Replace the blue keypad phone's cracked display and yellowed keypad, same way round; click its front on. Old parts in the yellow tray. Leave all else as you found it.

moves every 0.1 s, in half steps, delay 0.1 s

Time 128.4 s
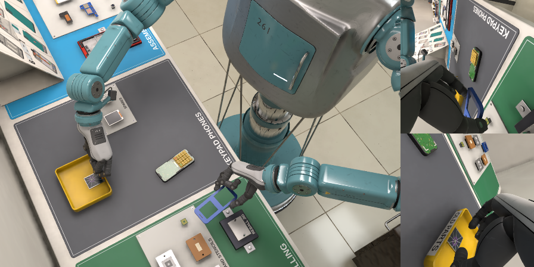C562 R447772374472594484552501414022t516521606i517572608m506544574e475724466 L532763346450576460563500422027t517482625i515426625m506454562e638709333

R516494599518498472500i500501500 Lt500482497
R516498599517498470500
R517502596515498471500
R514506584514498477500
R512510566511498484500
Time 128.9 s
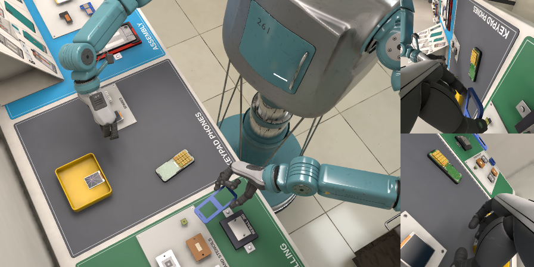C562 R452772400495600497553500415023t516521606i517573608m506544574e472724483 L532763347450576459563500422027t516482625i515426625m506454562e638709333

R509514551506498491500
R507518541505500492500
R505516523
R501512509 Lt499482496
R501508502
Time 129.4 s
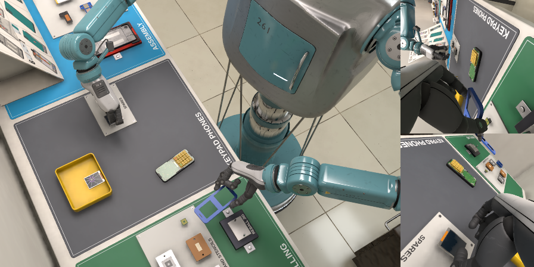C562 R454776409501600500553500415023t516521606i517573608m506544574e473724489 L532763347450576459563500422027t516482625i515426625m506454562e638709333

hold
hold
hold
R500512500
R503522501499502503500
